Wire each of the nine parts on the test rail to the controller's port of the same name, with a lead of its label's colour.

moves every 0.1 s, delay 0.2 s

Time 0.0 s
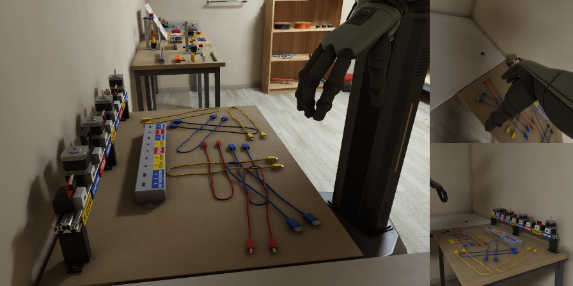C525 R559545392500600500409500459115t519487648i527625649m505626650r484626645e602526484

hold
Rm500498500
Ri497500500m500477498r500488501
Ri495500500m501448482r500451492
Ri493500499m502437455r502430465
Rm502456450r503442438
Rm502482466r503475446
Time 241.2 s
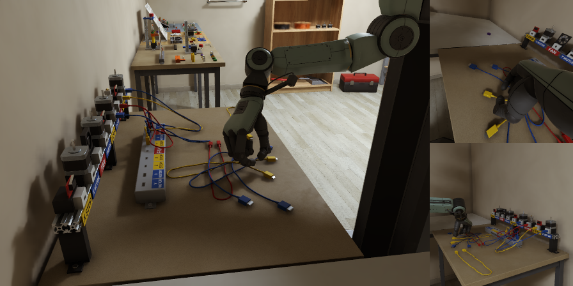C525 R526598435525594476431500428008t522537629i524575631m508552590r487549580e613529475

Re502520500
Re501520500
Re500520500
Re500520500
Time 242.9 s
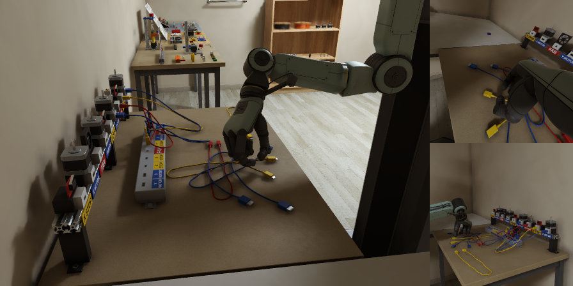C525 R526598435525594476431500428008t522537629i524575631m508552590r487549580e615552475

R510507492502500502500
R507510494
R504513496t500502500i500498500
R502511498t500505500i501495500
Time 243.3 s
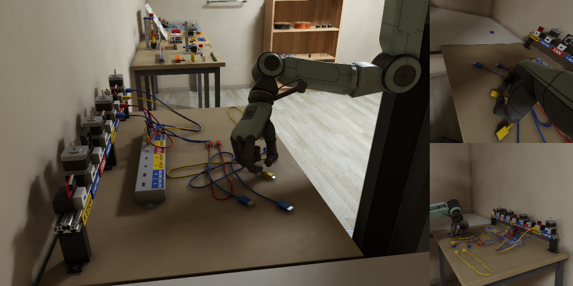C525 R531601431523595478431500428008t522537629i524575631m508552590r487549580e620552476

R500505499
R500502500i501495500
Rt500499500i500498500
R500500500501500500500t501505497i501493496m500500498r500500498
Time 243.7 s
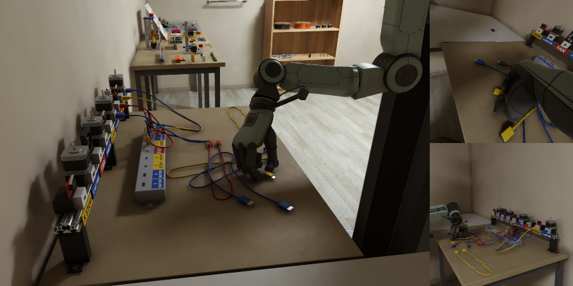C525 R531605431523595478431500428002t522541629i524571631m508552590r487549580e621552476

Rt502514492i503486491m500500496r500500496
R500500500t503521488i504481487
Rt502516492i502485491m500500496r500500496
Rt501513494i501486493m500500496r500500497
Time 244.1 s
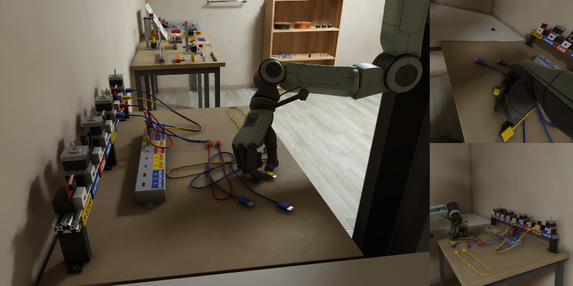C525 R531605431523595479431501428000t523542627i526569630m508552587r487549577e621552476

Rt501509497i500490496r500500497
Rm501500496r500501497
Ri501490495r500501497
Rm500500496r500501497
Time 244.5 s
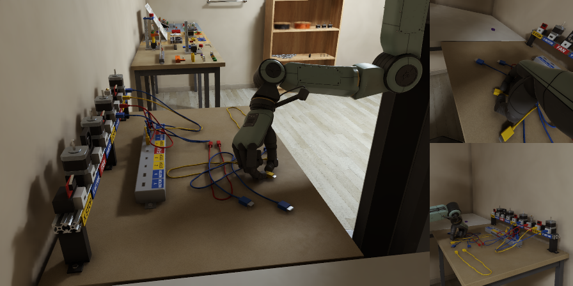C525 R531605431523595479431500428000t522542628i524569631m508552582r487549573e621552476

hold
Rt501507497i501493496r500500498
Rt500502499i500498499m500500501r500500501
Rt500499500i500501500m501500502
hold
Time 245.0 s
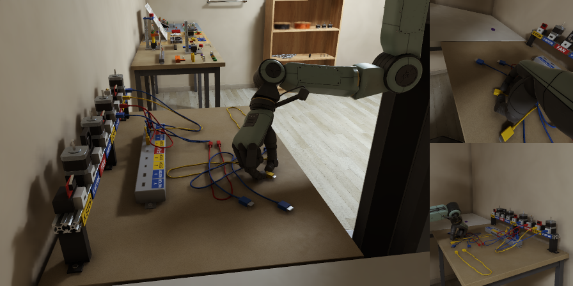C525 R531605431523595479431500428000t522542628i524569631m508552578r487550569e621552476

Rt500499500i500501500m500500501
Rt500499500i500501500
Rt500499500
R501500499t500499500
R502500499t500503500i500497499m499500510r500498509
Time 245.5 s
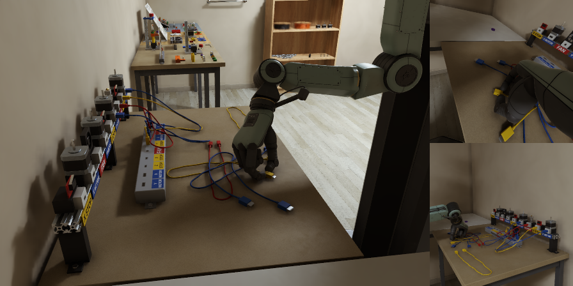C525 R531605431523595479431500428003t522540628i524571631m508552580r487550571e621552476

Rt500506500i500494499
Rt500502501i500497500
Rt502508496i502492495m500501500r500501500
Rt503516491i504484490m501500496r500500497
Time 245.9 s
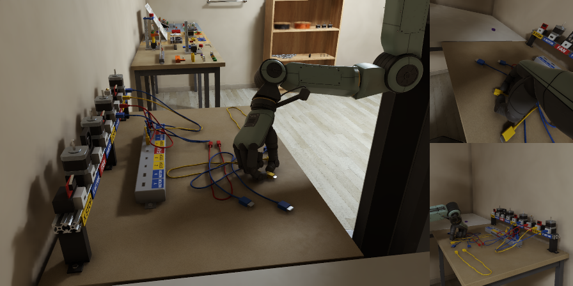C525 R532605431523595479431500428000t522541629i524569632m508552589r487548579e622552476

Rt503522487i504479486r500500496
Rm500500496r500500496
Rt502520489i504480488m500500496r500500497
Rt502516492i503484490m500500496r500500497
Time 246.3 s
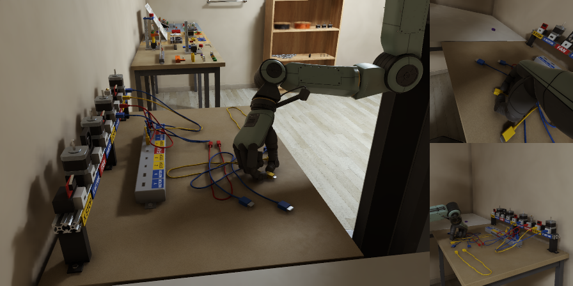C525 R532605431523595479431501428000t522542628i525569631m508552585r487548576e622552476

Rt501512494i501488493m500500496r500501497
Rt501510495i502489494m500500496r500501497
Rm500500496r500501497
Rm500501497r500501497
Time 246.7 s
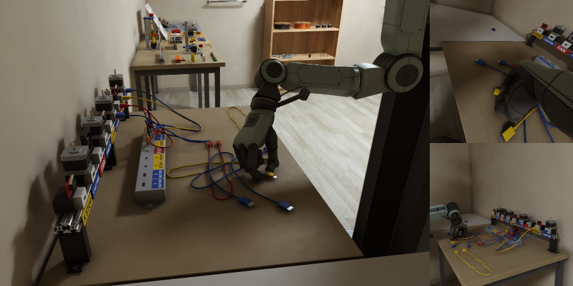C525 R532605431523595479431500428000t522542628i524569631m508552580r487549572e622552476

hold
hold
R498495502500498502500i502490494m500501499r499502499
R495489505500497505500t501509496i502491495
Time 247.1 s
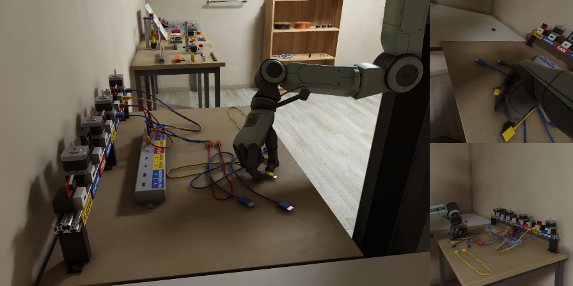C525 R532605431523595479431500428000t522542628i524569631m508553576r487550568e622552476

R491483509499494508500
R487479513499491511500t501508496
R481475519499488517500t501509496
R477474524499485522500
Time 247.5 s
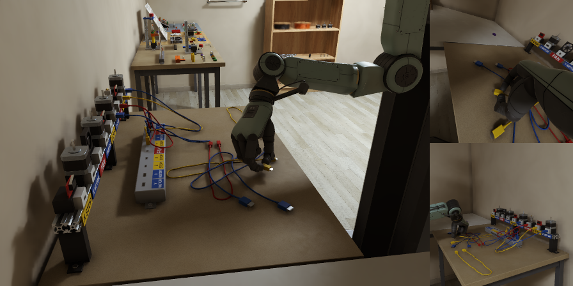C525 R529600434515597479437493423000t522542628i525569631m508554576r486552567e621552476

R475475525500484524500t501510495i502490494
R473477524500484525500t501512494i502488493
R470481518501486525500t502513494i502487493
R465486511503488526500t502514493i502485491
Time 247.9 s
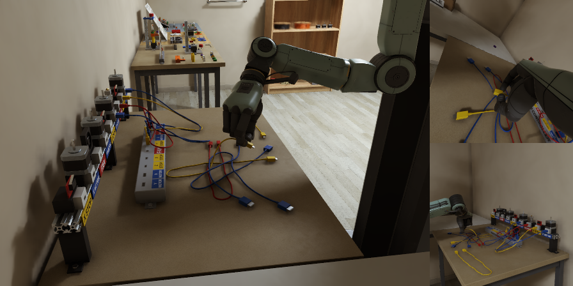C525 R517588444487597478461475412000t522542628i525569631m508554576r486552567e617552475

R460493502505490527500i503486492
R455498495507493528500
R452500492507494529500t502513494i503487493
R452500491507494529500t502514493i502486491
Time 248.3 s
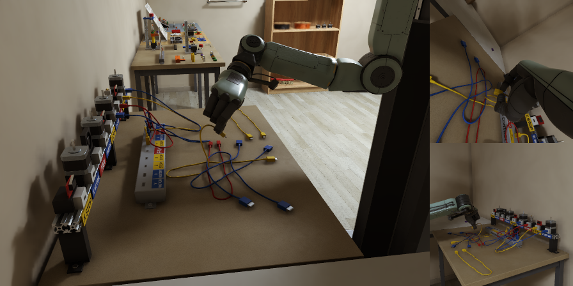C525 R499583447453585477489469406000t522542628i525569631m508554576r486552567e609553476

R453501491507494528500t502516492i502484490
R454502491507495528500
R455505492506496526500
R458508493505496522500
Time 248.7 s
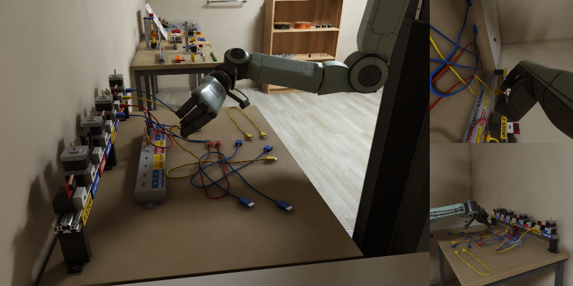C525 R476582443423561479510479403000t522542628i524569631m508554576r486552567e601552477

R466511494504497515500
R476514496503499509500
R487511497502499505500
R494506498
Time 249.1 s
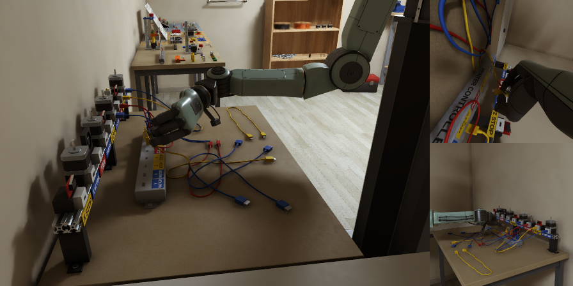C525 R459585440410538478519489402000t522542628i524569631m508554576r486552567e588550477

R498503499t502515492i503485491
Rt502511495i502489494r500500499
Rt502508497i502492496
hold
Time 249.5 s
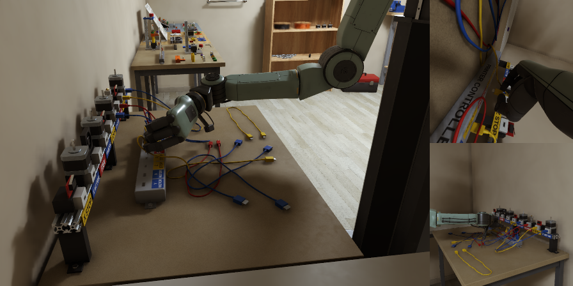C525 R456587440409536478520491402000t522542628i524569631m508554576r486552567e584549477

hold
Rr500500501
hold
R500502500500500501500
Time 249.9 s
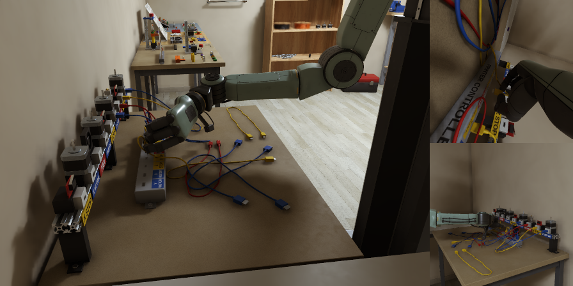C525 R456587440409536478520491402000t522542629i525569631m508554576r486552567e584549477

R500506500500499502500
R501507501499499502500
R500505501499499501500
R500504500
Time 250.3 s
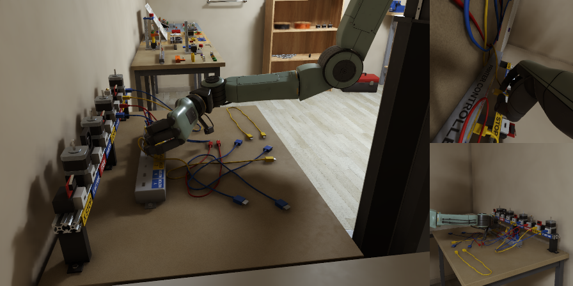C525 R456589440409534477521491403000t522542629i525569631m508554576r486552567e584549477

R500503499
R500503499
hold
R499503499t502509496i501490495
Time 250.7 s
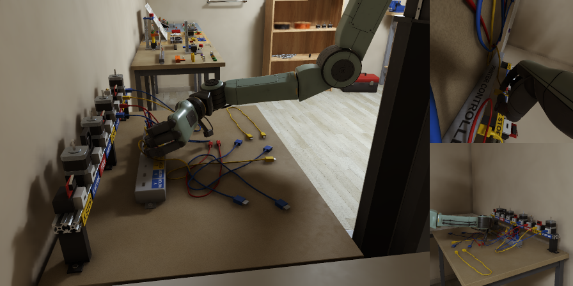C525 R456590440409533476522491403000t522542629i525569631m508554576r486552567e583549477

Rt502511495i501489494
R499504499t502513494i502487493
R500504499t503514493i503486492
R501505499t503516492i503484490
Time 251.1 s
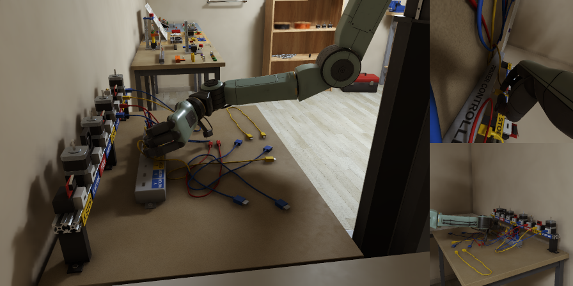C525 R456590440409533476522491403000t521542628i524569631m508554576r486552567e582548477

R501505500t504516492i502483490
R501505500
hold
hold
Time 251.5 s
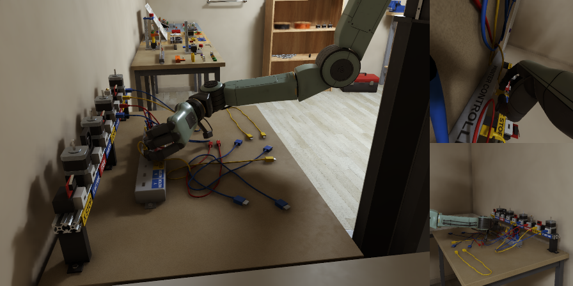C525 R456591440409533476522491403000t520543628i527568631m508554576r486552567e582548477

hold
hold
hold
hold
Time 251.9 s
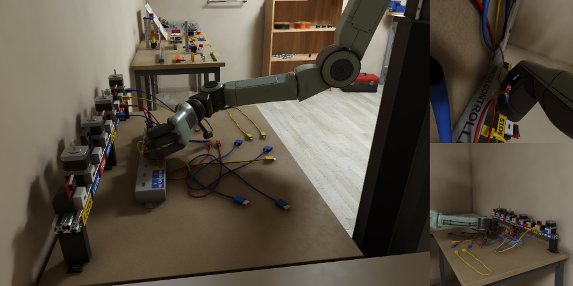C525 R456591440409533476522491403000t520543628i525569632m508554576r486552567e582548477

hold
hold
R501501500
R501500500
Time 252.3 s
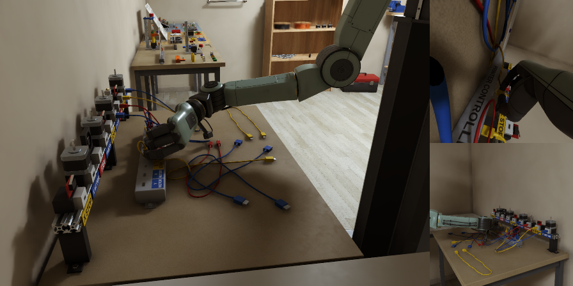C525 R456591440409533476522491403000t520543628i525569632m508554576r486552567e582548477

R500498500
R500497500
R500496500
R500496500
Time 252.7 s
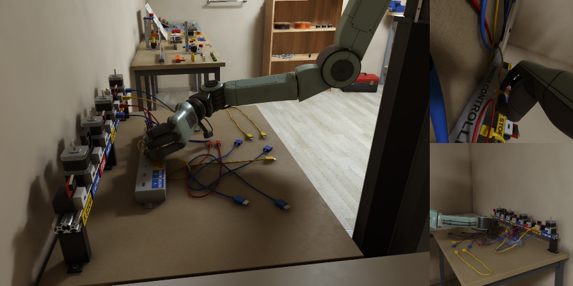C525 R456591440409534476522491403000t521542629i525569632m508554576r486552567e583549477

R500495500
R500495500
R500495500
R500495500
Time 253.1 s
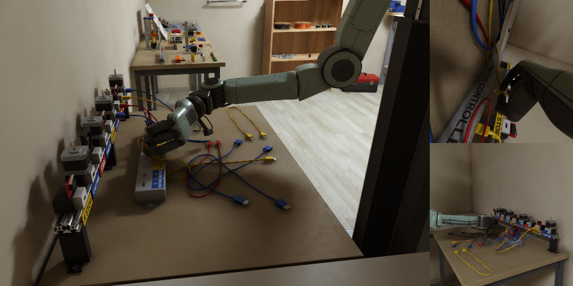C525 R456589440409534476522491403000t521542629i525569632m508554576r486552567e583549477

hold
R500498500
hold
hold
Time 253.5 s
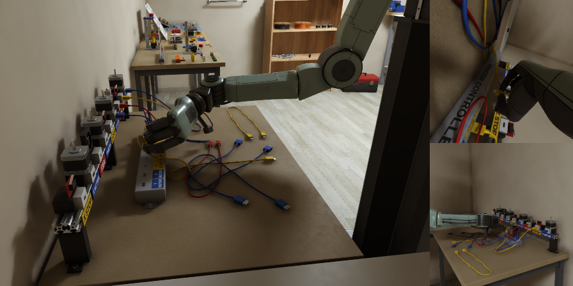C525 R456587440409534476522491403000t521542629i525569632m508554576r486552567e583549477

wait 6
R500503500
R499506500
R499506500500499499500
R499506500
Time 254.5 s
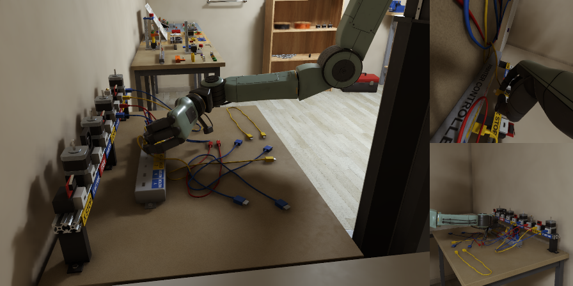C525 R456588440409533476522491403000t521542629i525569632m508554576r486552567e583549477

R500506500
R500505500
R500503500
R500502500
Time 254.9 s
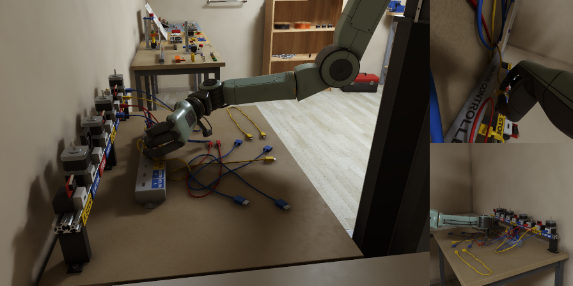C525 R456591440409534476523491403000t521542629i525569632m508554576r486552567e582548478

R500502499
R499502499
R499503499
R499503499
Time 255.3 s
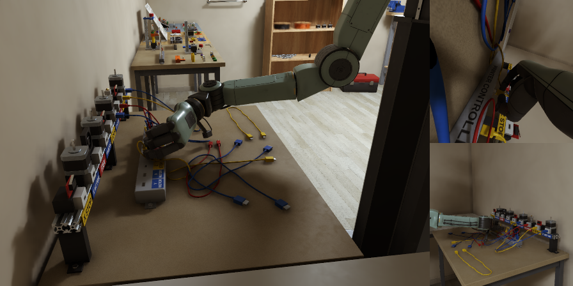C525 R456591440409534476523491403000t521542628i525569632m508554576r486552567e581548478

R500503499
R501504500
R501506500
hold
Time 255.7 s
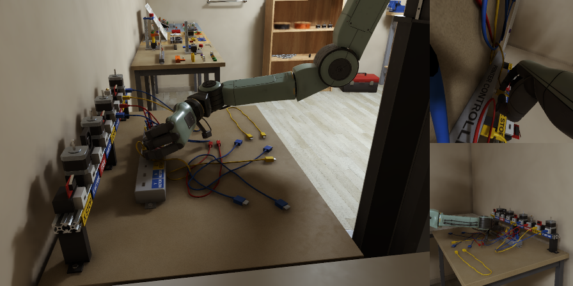C525 R455591439409534476523491403000t520543628i525569632m508554576r486552567e581548477

R500506500
hold
hold
R501504500
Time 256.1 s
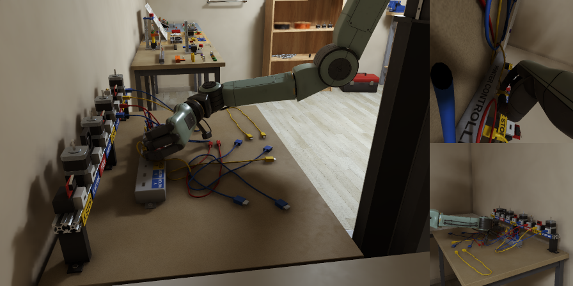C525 R455592439409534476523491403000t520543628i525568631m508554576r486552567e581548478

R501503501
hold
R500502500
hold
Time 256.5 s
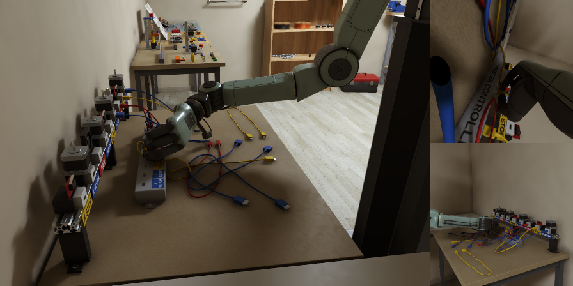C525 R455592440409534476523491403000t520543628i525568631m508554576r486552567e581548478

R500502499
hold
hold
hold
R500503499
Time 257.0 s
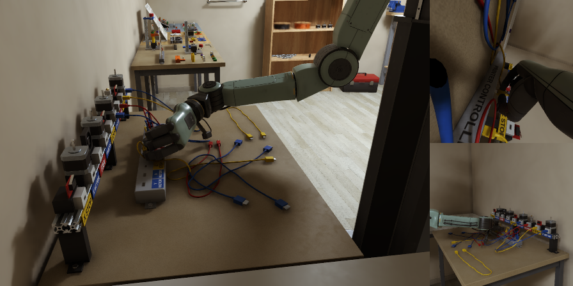C525 R455592439409534476522491403000t520543628i525568631m508554576r486552567e581548477

hold
hold
R500502500
hold
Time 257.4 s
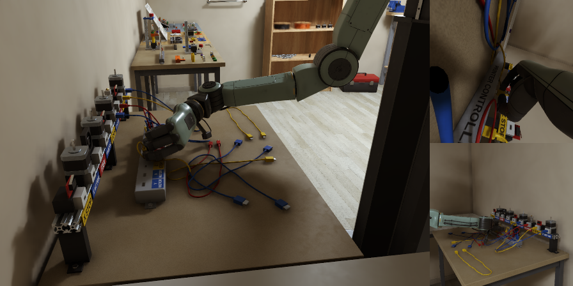C525 R455592439409534476523491403000t520543628i525568631m508554576r486552567e581548477

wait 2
R501502499
hold
R502502499
hold
